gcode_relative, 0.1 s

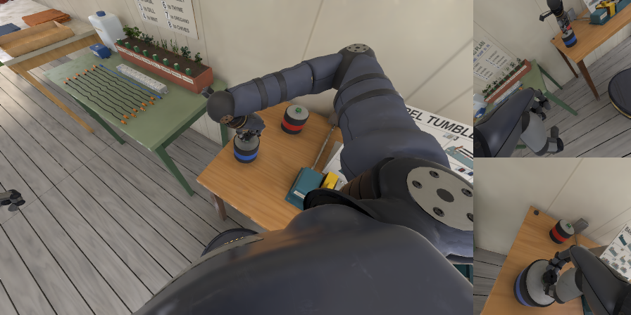R 429 -220 959, 1 1 -100, 21 -98 -1, 21, tips 13 28 124, 24 64 125, 5 64 125, -10 42 56, -22 41 51. L 389 402 1040, 0 0 -100, -50 86 0, 21, tips 17 -22 106, 17 -73 107, 6 -43 74, -10 -40 66, -22 -39 59. Base. Camera 112 -28 1407, 47 -22 -85, -43 -90 0

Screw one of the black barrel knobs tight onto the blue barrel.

T1 G91 G1 X0.0 Y0.0 Z0.0 A0.0 B0.0 C0.0 S6.7
T2 G91 G1 X0.0 Y0.0 Z0.0 A0.0 B0.0 C0.0 S21.6
